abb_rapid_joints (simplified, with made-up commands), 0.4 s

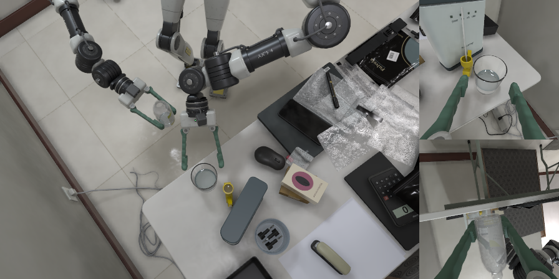R joints 54 16 -53 75 -25 10 21, 574 89 24, 34 92 -21, -94 34 0, 49. L joints 84 36 -88 98 -3 -78 -78, 702 260 69, 77 27 -58, 33 -95 0, 94. Torso joints 405. Camera 906 405 985, -29 -15 -94, -28 96 -7
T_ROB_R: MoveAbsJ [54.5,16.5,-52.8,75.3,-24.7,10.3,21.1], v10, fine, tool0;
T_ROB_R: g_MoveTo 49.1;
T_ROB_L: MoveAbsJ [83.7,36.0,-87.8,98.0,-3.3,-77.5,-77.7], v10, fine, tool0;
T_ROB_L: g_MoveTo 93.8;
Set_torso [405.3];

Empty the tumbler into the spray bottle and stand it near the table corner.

T_ROB_R: MoveAbsJ [54.4,16.5,-52.8,75.4,-24.7,10.3,21.1], v10, fine, tool0;
T_ROB_R: g_MoveTo 46.4;
T_ROB_L: MoveAbsJ [82.6,30.6,-85.8,86.2,-2.7,-76.5,-76.1], v150, fine, tool0;
